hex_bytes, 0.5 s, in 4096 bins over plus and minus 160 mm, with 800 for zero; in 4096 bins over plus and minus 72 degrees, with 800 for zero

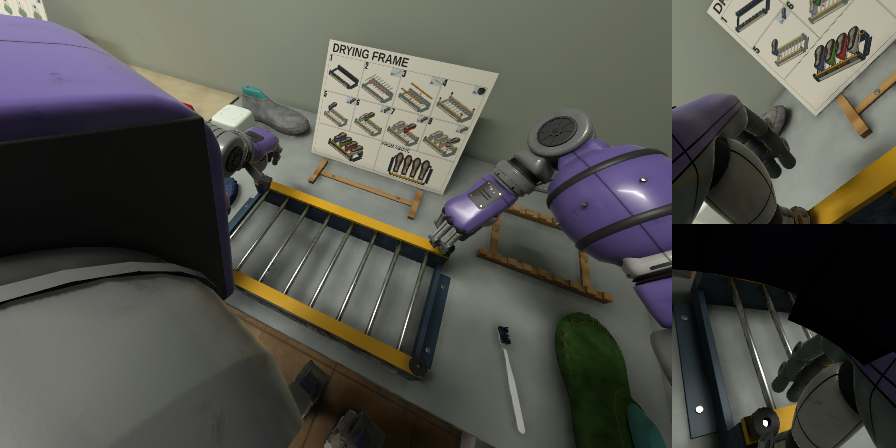R 231 423 232, 0 100 0, -92 0 -38, 36, tips 15 21 124, 24 72 126, 6 72 125, -10 40 66. L -165 413 423, -19 95 25, -39 16 -91, 36, tips 15 -22 124, 24 -72 125, 6 -72 125, -10 -40 66. Base. Head 40 57. Camera 541, 0 84 54, 100 0 0

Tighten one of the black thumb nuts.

8007FB80C8007FD7F29FD80080080080080080080080080080080080077480E83974E8715D2A08800800800800800800800800800800800800800800800800800
